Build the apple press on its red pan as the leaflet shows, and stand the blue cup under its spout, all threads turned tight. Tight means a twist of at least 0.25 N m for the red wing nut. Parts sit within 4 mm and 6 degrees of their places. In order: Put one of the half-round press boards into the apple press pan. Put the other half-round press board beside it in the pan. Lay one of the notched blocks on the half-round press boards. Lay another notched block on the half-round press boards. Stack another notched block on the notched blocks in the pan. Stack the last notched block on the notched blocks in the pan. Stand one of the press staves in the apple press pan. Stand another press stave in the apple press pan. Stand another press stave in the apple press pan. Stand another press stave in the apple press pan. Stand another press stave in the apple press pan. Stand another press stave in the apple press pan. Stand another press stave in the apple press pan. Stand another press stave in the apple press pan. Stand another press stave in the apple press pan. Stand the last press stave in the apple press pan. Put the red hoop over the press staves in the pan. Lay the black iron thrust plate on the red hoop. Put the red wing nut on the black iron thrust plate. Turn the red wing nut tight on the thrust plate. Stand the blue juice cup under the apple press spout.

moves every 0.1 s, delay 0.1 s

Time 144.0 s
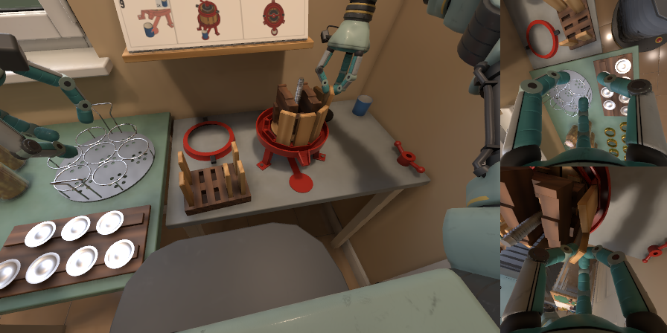C551 R555573375490595470599506487004t500482645i505504644m495504644e584520326 L433549305520595526544515411048t500532646i528484647m472484647e366522258 E489551

R501506498
R501508498500500500500
R501510498
R500511498500501502500
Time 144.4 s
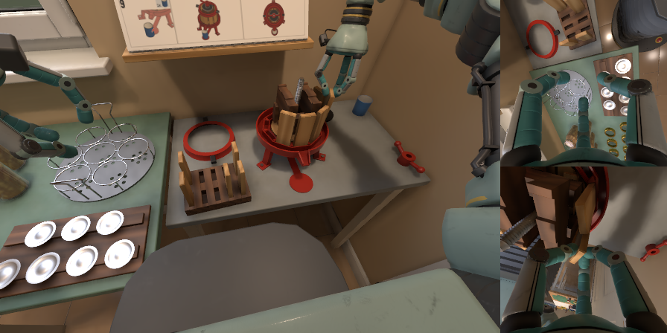C551 R556575375492595470599504488004t500482645i505504644m495504644e585522327 L433549305520595526544515411048t500532646i528484647m472484647e366522258 E489551

R500511498
R500510499
R500506499501500501500
R500503498
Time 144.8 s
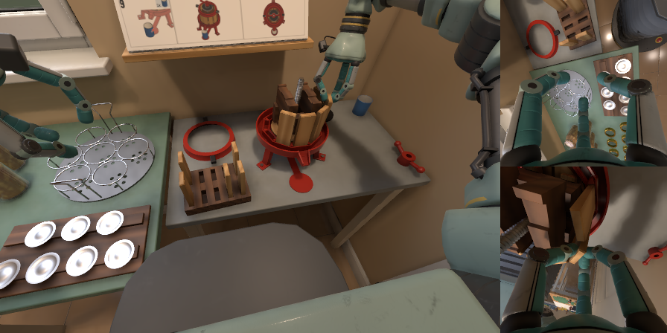C551 R555579375491595470599506487004t500482645i505504644m495504644e586524327 L433549305520595526544515411048t500532646i528484647m472484647e366522258 E489551

hold
R500500498
hold
hold
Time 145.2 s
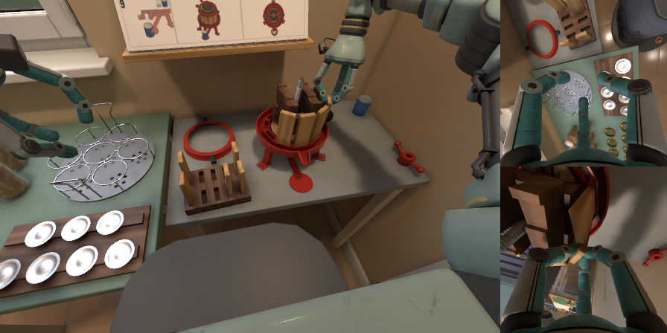C551 R555580375490595470599506487004t500482645i505504644m495504644e587524327 L433549306520595526544515411048t500532646i528484647m472484647e366522258 E489551

Rt500498503i498498496m503497496
Rt500497504i511505501m489505501
Rt500497505i511506502
Rt500500502i513507503m487507502
Rt500502499i509505502m489506502
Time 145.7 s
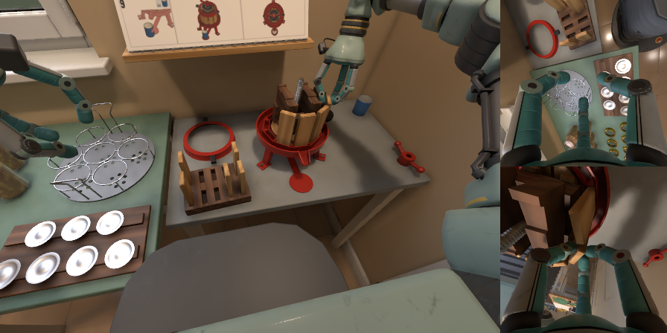C551 R555580375490595470599506487021t500478650i515509646m486508645e587524327 L433549305520595526544515411048t500532646i528484647m472484647e366522258 E489551

Rt500503497i505503501m494504501
Rm498501501
Rt500501497
Rt500502497
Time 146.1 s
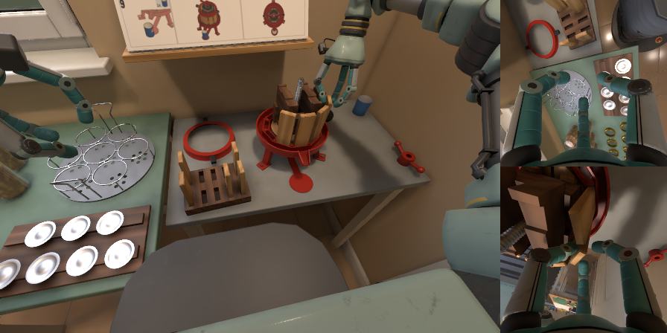C551 R555580375490595470599506487028t500480647i520511646m480511647e587524327 L433549305520595526544515411048t500532646i528484647m472484647e366522258 E489551

Rt500502497
Rt500502498
Rt500502499
Rt500502501
Rt500502503
R500496500t500501504
R498491504t500501503
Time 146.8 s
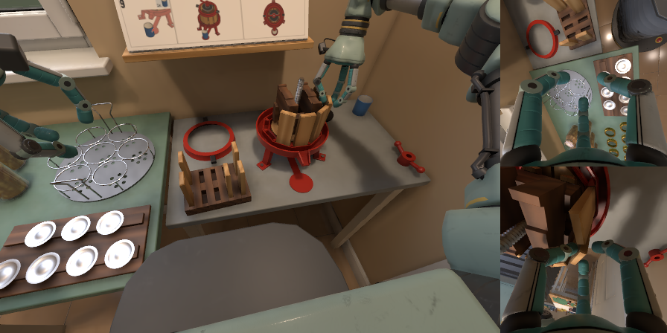C551 R555580375490595470599506487027t500481647i520511646m480511647e587524327 L433549305520595526544515411048t500532646i528484647m472484647e366522258 E489551

R496485507
R494482509t500500498
R494485506
R496490503t500499498
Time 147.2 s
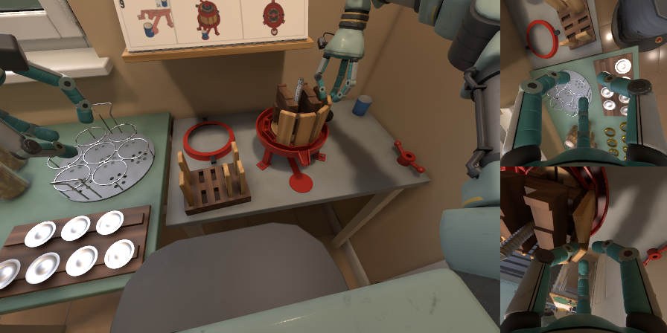C551 R554576378490595470599506487026t500482648i520511646m480511647e581522328 L433549305519595526544515411048t500532646i528484647m472484647e366522258 E489551

Rt500499499
hold
hold
hold
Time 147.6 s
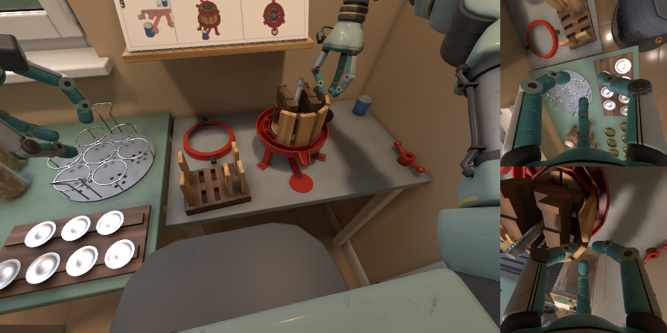C551 R553574379490595470599506487027t500481647i520511646m480511647e580522328 L433549305520595526544515411048t500532646i528484647m472484647e366522258 E489551

hold
R501491490506500501500i497498500m503498500
R502483482513499502500t500504498i496498498m505497498
R497478472519500504500t500501499i499499499m502499499
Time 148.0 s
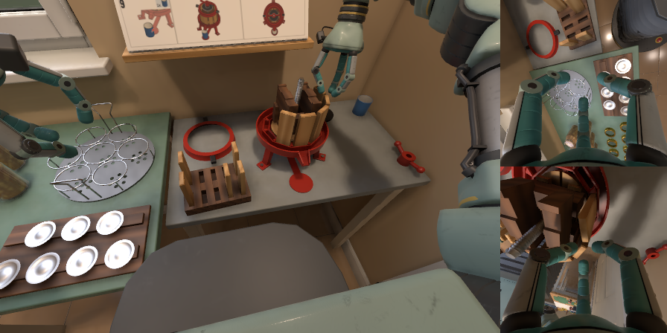C551 R553574377490596473599507487025t500481647i519511646m482511647e586520325 L433549305520595526544515411048t500532646i528484647m472484647e366522258 E489551

R484480462520501505500t500506498i493496497m507496497
R469486455520503505500t500509496i489494495m511494494
R453493450518502505500t500511495i486492493m514492493e531504480
R442499449518500505500t500494502i504502503m495503503
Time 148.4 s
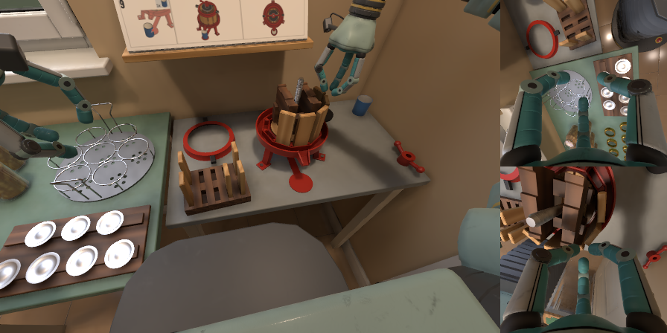C551 R547568367485599496598514489006t500489643i510506642m491505642e603520316 L433549305519595526544516411048t500532646i528484647m472484647e365522259 E489551

R434504450518496505500
R430508451519493503500
R429511452521489501500
R429514453523486499500
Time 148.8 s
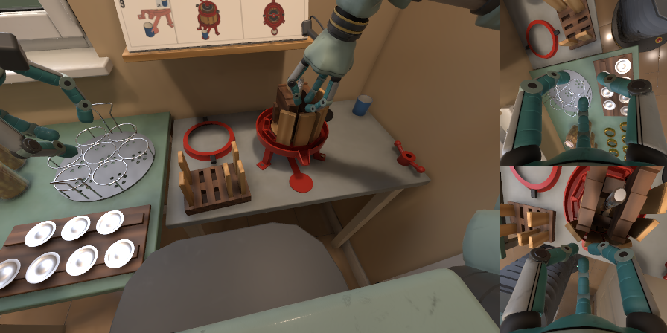C551 R523570349481596519598520499021t500481646i516509646m484509646e601519317 L433549306520595526544515411048t500532646i528484647m472484647e366522259 E489551

R431517452524484496500
R433522451525484494500
R438530450524487493500
R445539453522490494500
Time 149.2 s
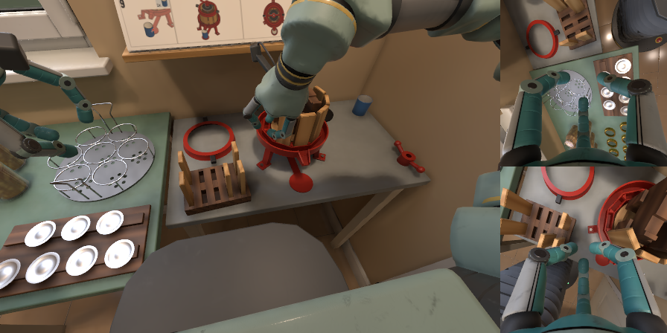C551 R500577334481589543597510521022t500481646i516509646m483510646e578513325 L433549306519595526544515411048t500532646i528484647m472484647e366522259 E489551

R458543462517494496500
R470543474512497498500
R484529486
hold
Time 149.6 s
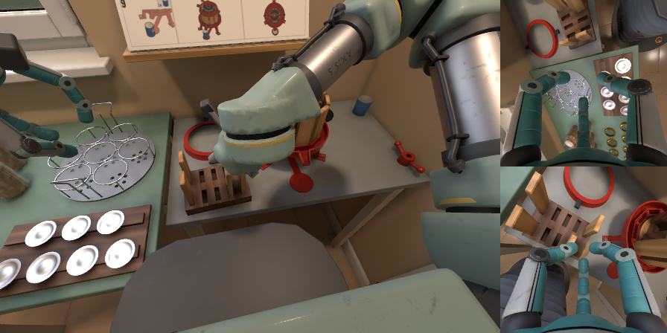C551 R489589325482581555596502527022t500481646i516509646m483510646e550514330 L433549306520595526544515411048t500532646i528484647m472484647e367522259 E489551

R500503498
hold
hold
R501499499500499500500
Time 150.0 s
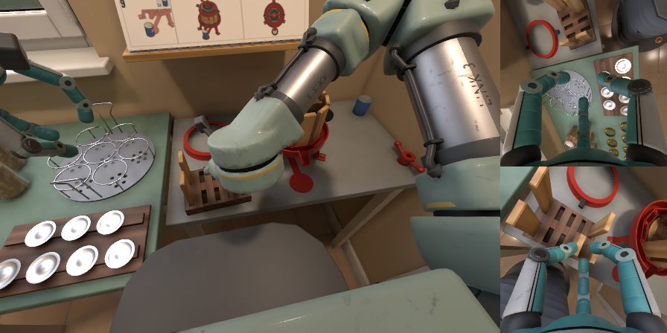C551 R488592324482581556596502527022t500481646i516509646m483510646e548514330 L433549306520595526544515411048t500532646i528484647m472484647e366522259 E489551

hold
hold
Rt500491500i494497500m507496500
hold
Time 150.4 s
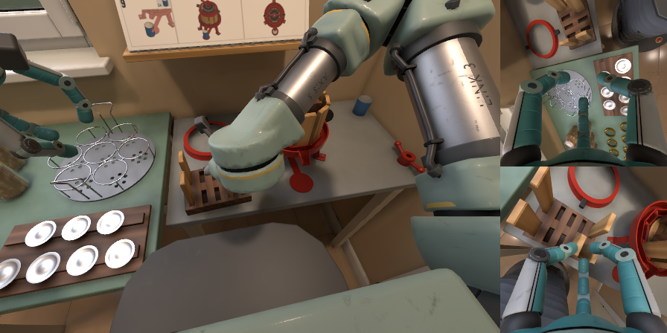C551 R488592324482581556596502528022t500479646i516509647m484509647e548514330 L433549306520595526544515411048t500532646i528484647m472484647e366522259 E489551

Rm506497500
hold
hold
hold
hold
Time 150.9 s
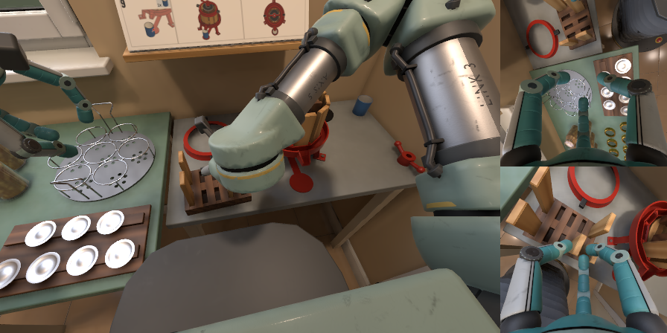C551 R488592324482581556596502528018t500472646i510506646m490506647e548514330 L433549306520595526544515411048t500532646i528484647m472484647e366522259 E489551

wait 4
R502499500
hold
hold
hold
R501506499
R501514499500501500500
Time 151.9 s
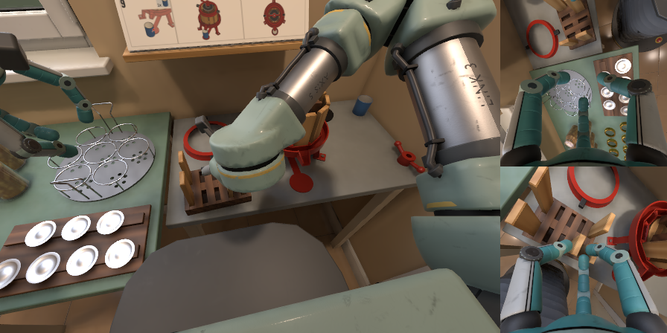C551 R488592324482581556596502528018t500472646i510506646m490506647e549515330 L433549306520595526544515411048t500532646i528484647m472484647e366522259 E489551

R501519499
R501518499
R502511499
R502505499
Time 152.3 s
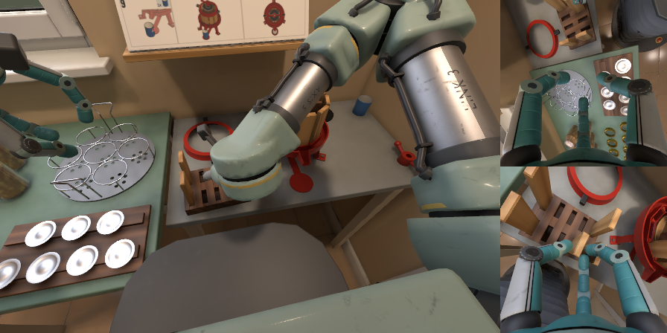C551 R488598324482581556596502527018t500472646i510506646m490506647e546519332 L433549306520595526544515411048t500532646i528484647m472484647e366522259 E489551

hold
hold
hold
Rt500504500i498499500m501499500
hold
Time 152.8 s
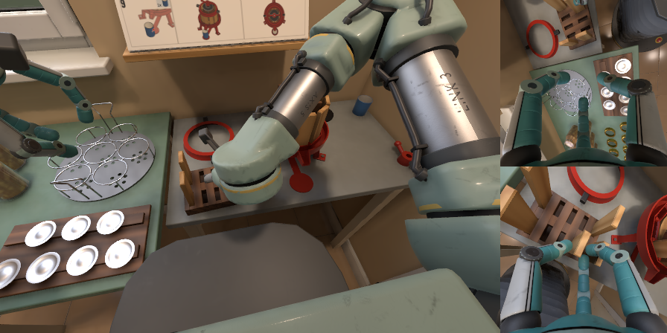C551 R488599324482581556596502527018t500473646i510506646m490506647e546519332 L433549306520595526544515411048t500532646i528484647m472484647e366522259 E489551

R500499499t500504500
Rt500504500
Rt500504500
Rt500504500
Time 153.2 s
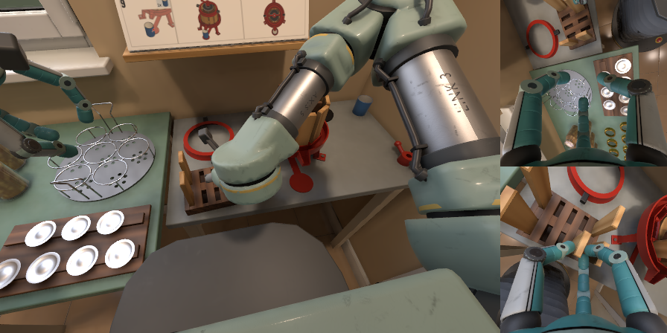C551 R488599324482581556596502527012t500479646i509505646m491505647e546519332 L433549306520595526544515411048t500532646i528484647m472484647e366522259 E489551

Rt500502500
Rt500511495i486491491m515491491
Rt500523488i472483477m528483477
Rt500531480i466479465m535479465
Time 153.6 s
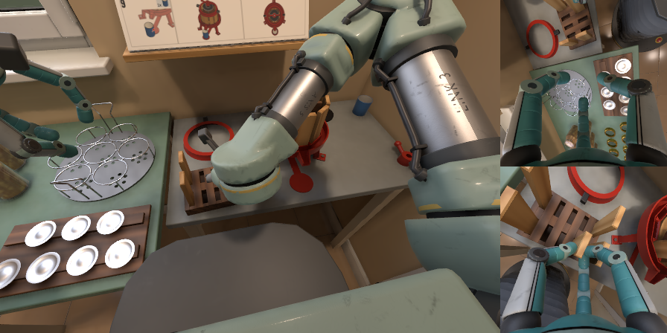C551 R488599324482581556596502527005t500481646i505504645m494503645e545519332 L433549306520595526544515411048t500532646i528484647m472484647e366522259 E489551

hold
Ri467480466
R500498499
R499498499
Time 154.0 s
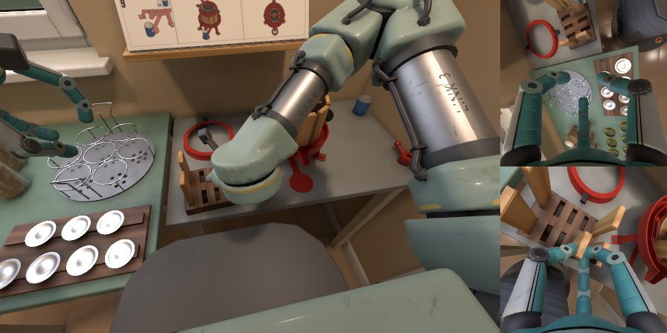C551 R488599324482581556596502527004t500482645i505504644m495504645e545519332 L433549306520595526544515411048t500532646i528484647m472484647e366522259 E489551

R498498499
R498499499
R498499499501500501500
hold
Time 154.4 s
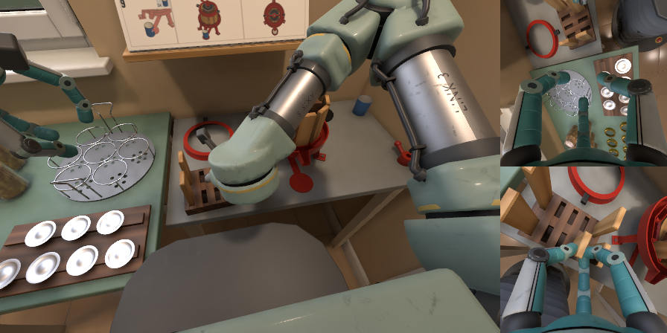C551 R487599324483581556596502527004t500482645i505504645m495504645e544519332 L433549306520595526544515411048t500532646i528484647m472484647e366522259 E489551

hold
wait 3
R500493499
R500483499
R500472499
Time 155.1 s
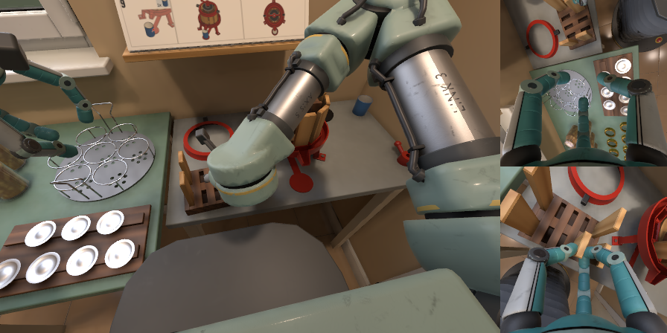C551 R487598324482581557596502527004t500482645i505504645m495504645e544518331 L433549306520595526544515411048t500532646i528484647m472484647e366522259 E489551

R501466499500499501500
R501460499500495501500
R502450501499489501500
R506437501499479501500
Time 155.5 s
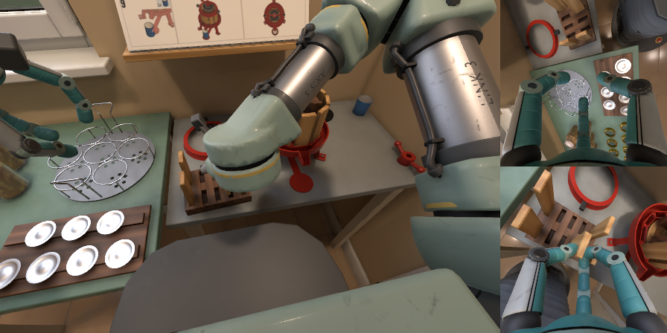C551 R487585324479581556595503532004t500482645i505504644m495504645e552510328 L433549306520594526544515411048t500532646i528484647m472484647e366522259 E489551

R514427500499468502500
R522429499499463502500
R528438500499465502500
R524456500499474502500
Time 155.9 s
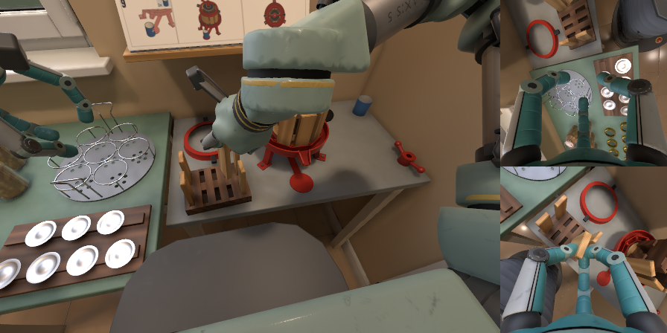C551 R492562324460581543577505564004t500482645i505504644m495504645e581506321 L433549306520594526544515411048t500532646i528484647m472484647e366522259 E489551

R515475500
hold
hold
hold
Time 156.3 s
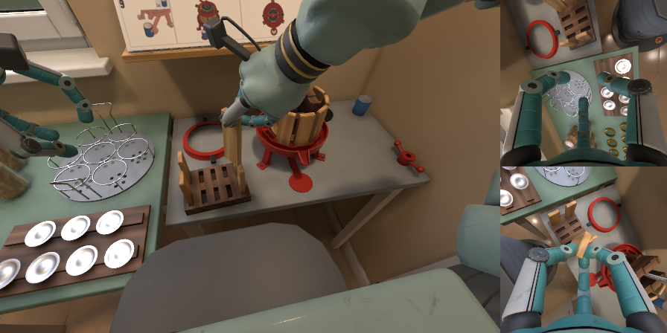C551 R495556324453580537568506573004t500482645i505504644m495504645e590508318 L433549306520595526544515411048t500532646i528484647m472484647e366522259 E489551

hold
hold
hold
B502497495
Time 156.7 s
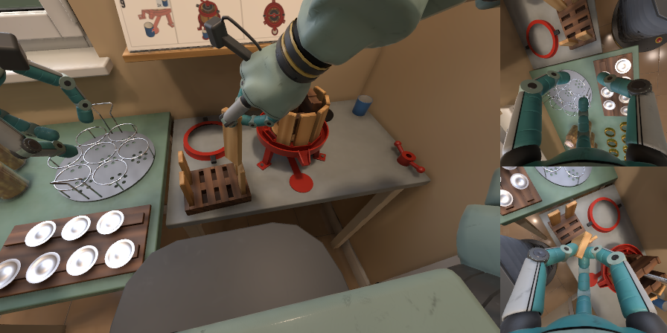C551 R495556324454580537568506573004t500482645i505504644m495504645e591508318 L433549306520595526544515411048t500532646i528484647m472484647e366522259 E489551

B506488481
B512475462
B517465447
B519460441
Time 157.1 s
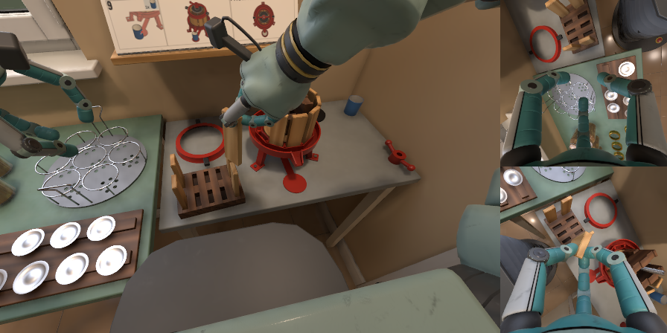C551 R496556325454581537568505573004t500482645i505504644m495504645e598509319 L434549306520594527544516412048t500532646i528484647m472484647e371522266 E489551

B518463446
B513473459
B506487479
hold
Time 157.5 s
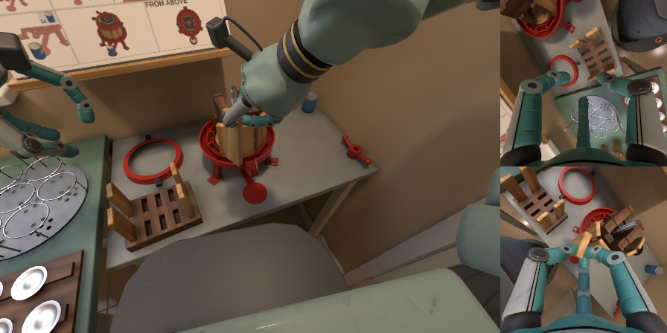C552 R494557323453580536568507573004t500482645i505504644m495504645e588508315 L432549305519595525544515411048t500532646i528484647m472484647e364522257 E489551

hold
hold
hold
hold
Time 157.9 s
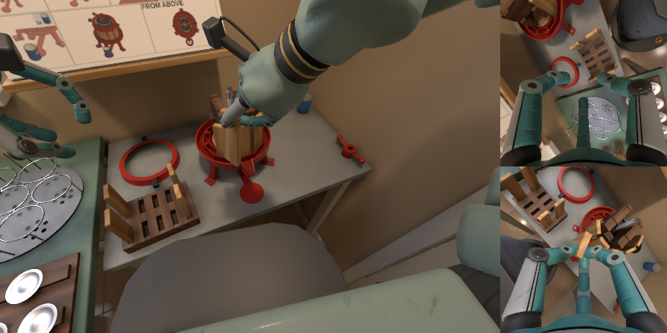C551 R495556324454581537568506573004t500482645i505504644m495504645e591508318 L433549306520594526544515411048t500532646i528484647m472484647e367522259 E489551

hold
hold
hold
hold
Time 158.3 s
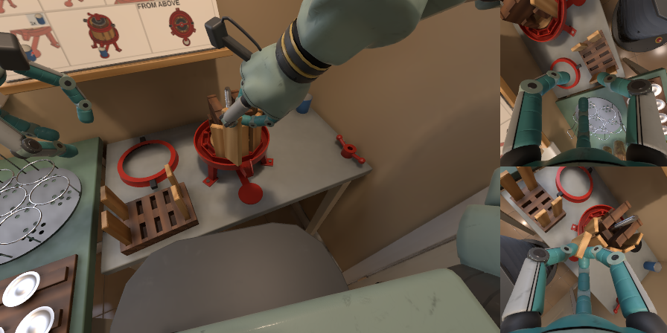C551 R495556324454581537568506573004t500482645i505504644m495504645e590508317 L433549306519595526544515411048t500532646i528484647m472484647e366522258 E489551

hold
hold
hold
R498480506500497500500
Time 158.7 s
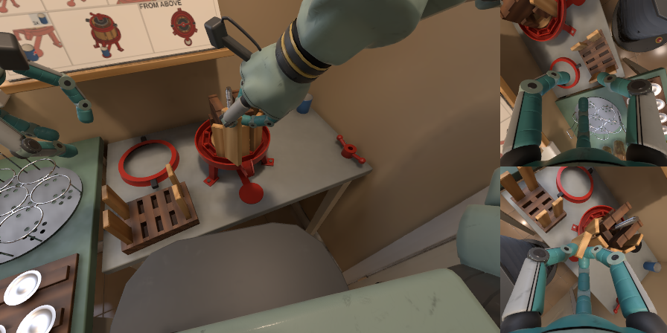C551 R495556324454581537568506573004t500482645i505504644m495504645e591508318 L433549306520595526544515411048t500532646i528484647m472484647e366522259 E489551

R494462514500494500500
R490445530500492500500
R490443543500492501500
R497450558
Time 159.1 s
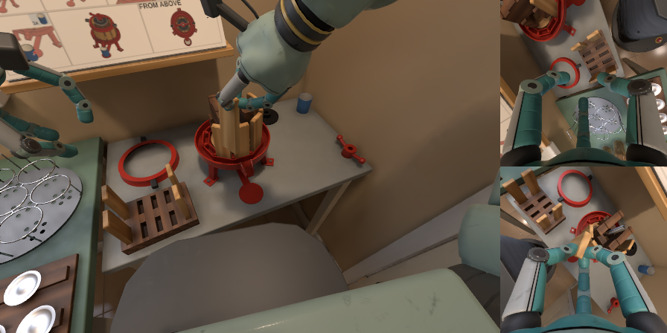C551 R492542332451581533563506578004t500482645i505504644m495504645e590505316 L433549306520595526544515411048t500532646i528484647m472484647e366522259 E489551

R507461568500499501500
R519476573
R527487575500502500500
R532499575500501500500
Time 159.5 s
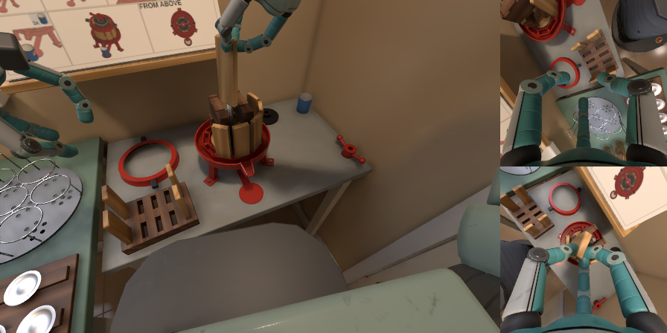C551 R495532352450581532562507578004t500482645i505504644m495504645e589507317 L433549306520595526544515411048t500532646i528484647m472484647e366522259 E489551

R532509574500498500500
R527523571501493500500
R518536568501488500500
R504550558501483500500
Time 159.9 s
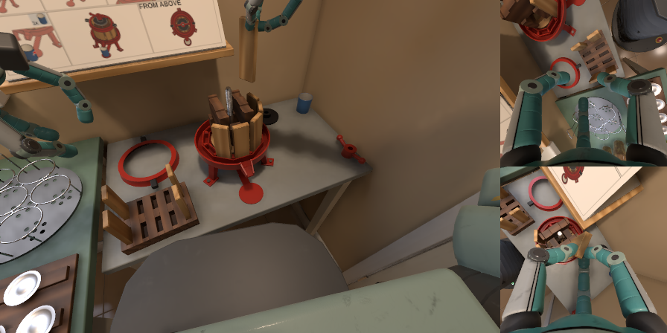C551 R504536377449581529559508581004t500482645i505504644m495504645e587514322 L433549306520595526544515411048t500532646i528484647m472484647e366522259 E489551

R491561545500479500500
R480568525501476501500
R474569507501476501500
R476561489501480501500
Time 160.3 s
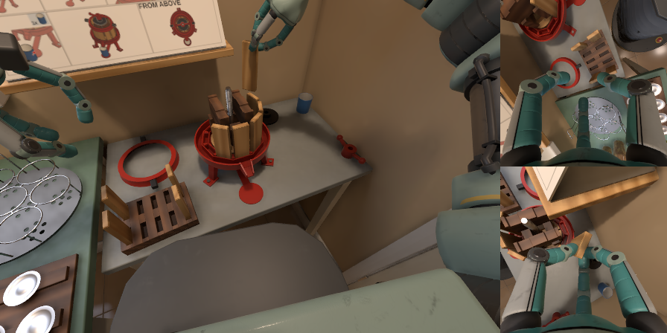C551 R501557391443581516538508592004t500482645i505504644m495504645e579528331 L433549305520595526544515411048t500532646i528484647m472484647e366522258 E489551

R483548478500485500500
R491528479
R497512487500496500500
hold
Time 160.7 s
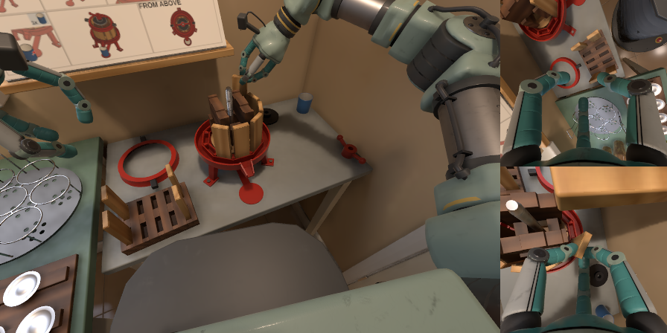C551 R495573386441581506522508597004t500482645i505504644m495504645e580535332 L433549305520595526544515411048t500532646i528484647m472484647e366522258 E489551

hold
hold
R500501500502502500500
R499503501503503499500
